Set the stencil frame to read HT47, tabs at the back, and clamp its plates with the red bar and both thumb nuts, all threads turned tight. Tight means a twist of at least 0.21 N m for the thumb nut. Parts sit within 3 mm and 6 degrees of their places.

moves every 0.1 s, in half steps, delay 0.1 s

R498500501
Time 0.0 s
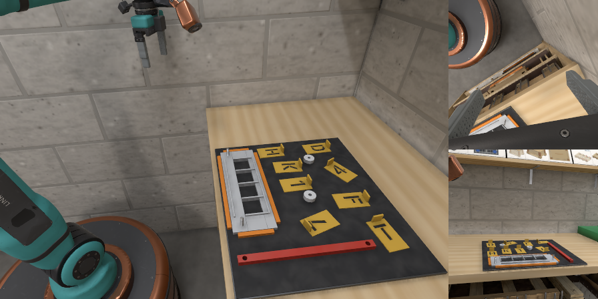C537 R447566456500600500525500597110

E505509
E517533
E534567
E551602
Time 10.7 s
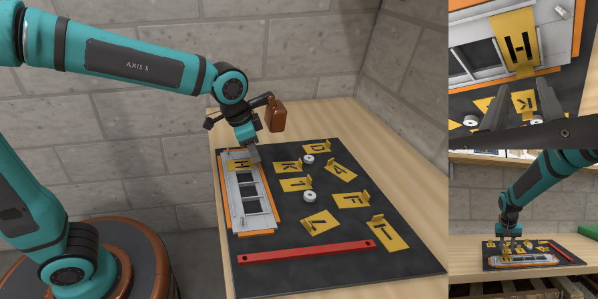C537 R522613393534594504490500599035

R589476431500498498500
R601488420500496498485
R606496415
R608498414498496498500
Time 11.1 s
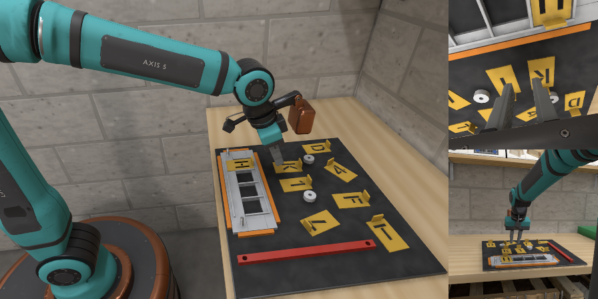C537 R538610381534594505488499599020

R607498412498496496500
R608498413499496496500
R606498413499496496500
R607498414
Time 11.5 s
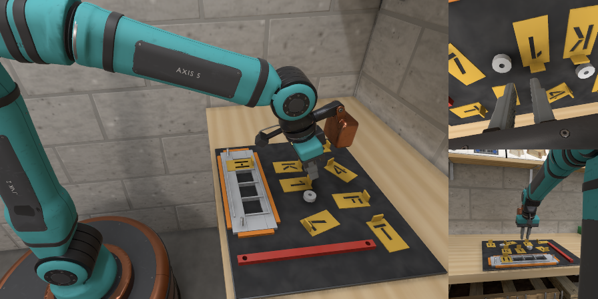C537 R556610366535593506486500599020

R607498414499496496500
R606498415
R600498418501496496500
R586502429
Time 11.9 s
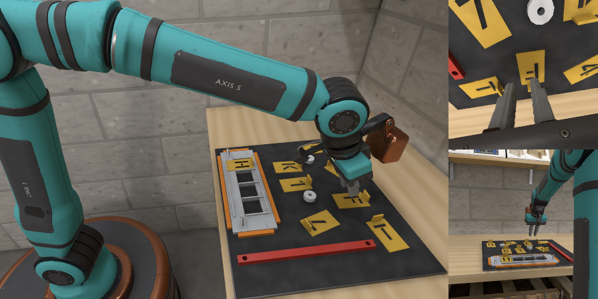C537 R574610352536593506484500599020

R568508444500498498500
R545514463
R524518480
R510516492
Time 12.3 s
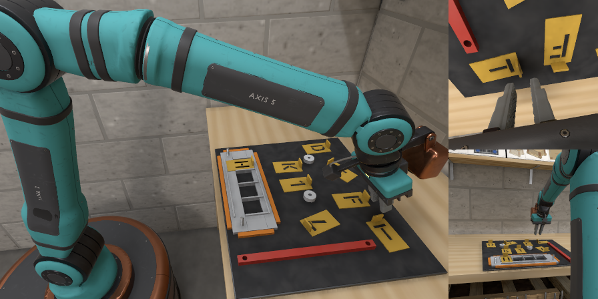C537 R583612344537593507483499598020

hold
hold
hold
hold
R497514504498496500500
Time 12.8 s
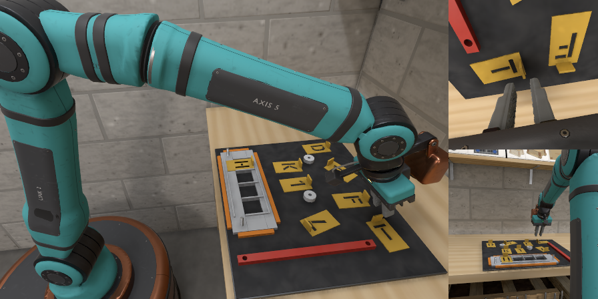C537 R584614344537593507483500598020

R499528506498494500500
R499542506
R499544504
R498534502
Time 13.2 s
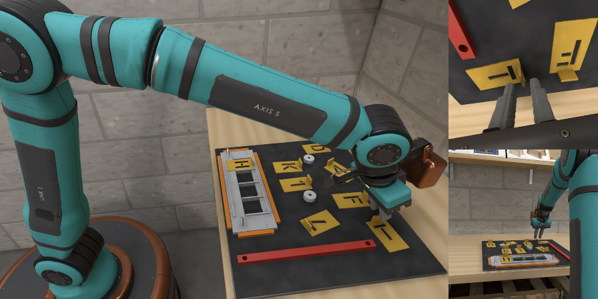C537 R584619345537593507480500598020

R498520500
R498508500
hold
hold
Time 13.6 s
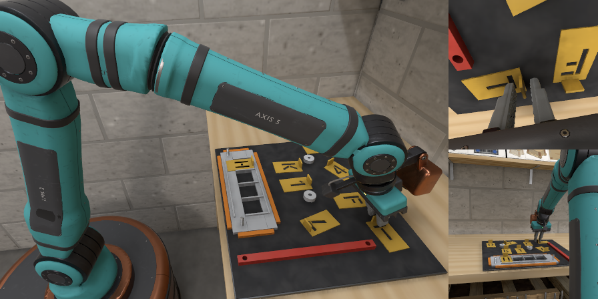C537 R584622345537593507480500598020

hold
R498498502500500500480
hold
hold
hold
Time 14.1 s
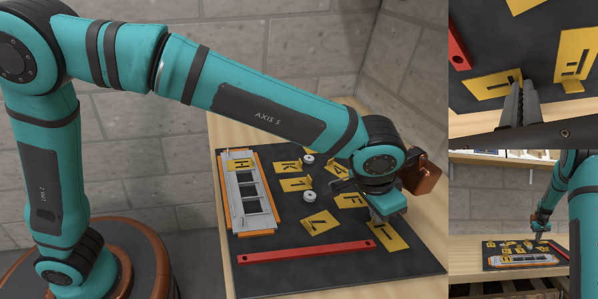C537 R583622345537593507480500598003

R500494502
R500488502
R497474504500502500500
R491456504500504500500
R477444512500516498500
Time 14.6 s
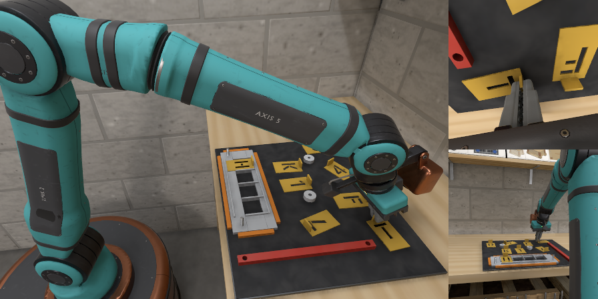C537 R584620345537593507481500598003

R459438523500530498500
R437446538500548500500
R413460552500564500500
R396476562500578500500
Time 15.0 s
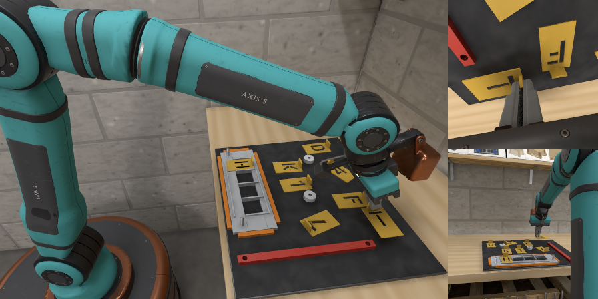C537 R577611349538593501499500600003

R386488566500584500500
R383494568500588500500
R380496569501588502500
R380498570501590502500
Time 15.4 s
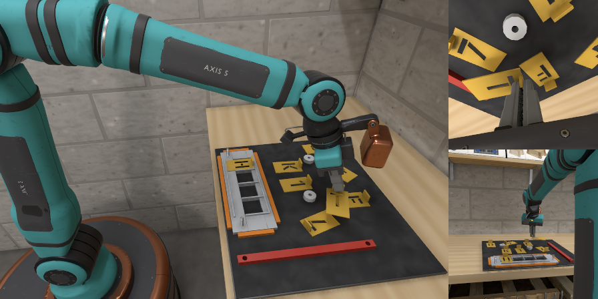C537 R558610359534592483545499590003

R378498573501590502500
R377500573498590501500
R378498573499590501500
R383504569500584503500
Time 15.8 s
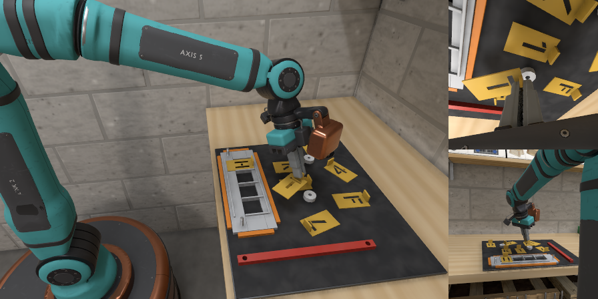C537 R539609371522592469583499556003

R395510563501576503500
R414524552501560503500
R438538537501544503500
R464542523502526502500
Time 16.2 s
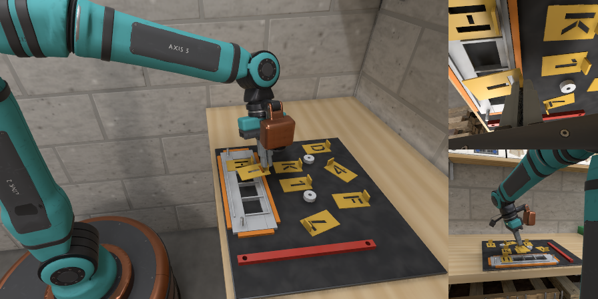C537 R522612380508592463598499518003

R482538511
R493524505
hold
R498504502
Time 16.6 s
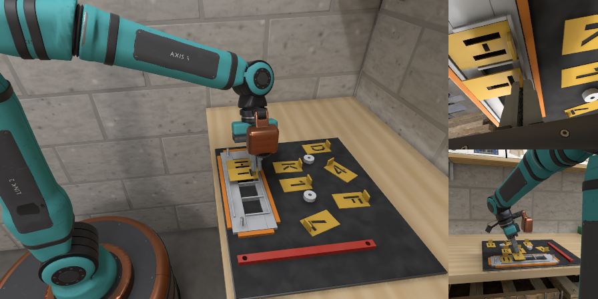C537 R519618382504593463599500510003

hold
hold
hold
R498502500500502500500
R500506500500504502500
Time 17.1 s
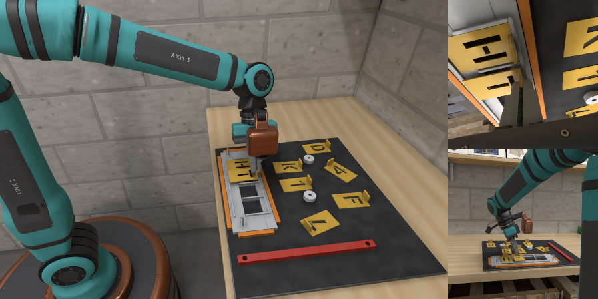C537 R519618383504593463599500510003

R500510500
R500510500
R498508500
hold
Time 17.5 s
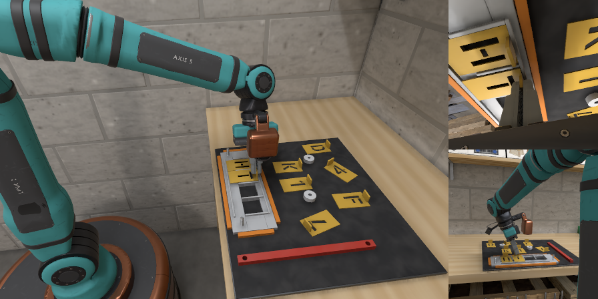C537 R519620382503593463600501509003

R498502502
hold
hold
hold
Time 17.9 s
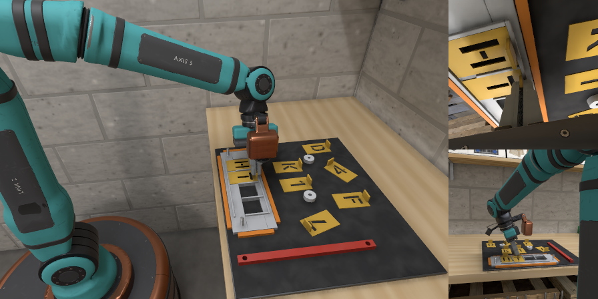C537 R519620382503593463600501509003

R498500500500500500515
hold
hold
hold
